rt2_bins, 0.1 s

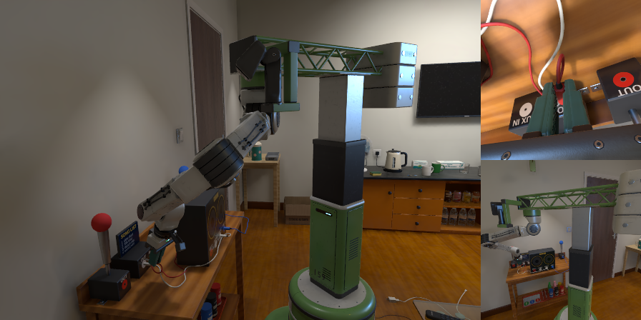R 704 -136 846, 20 -35 -92, 86 51 -1, 13. Base. Camera 940 788 1376, -54 -82 -20, -83 55 -3

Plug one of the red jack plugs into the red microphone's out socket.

0 133 131 123 128 128 141 254 128 128 128
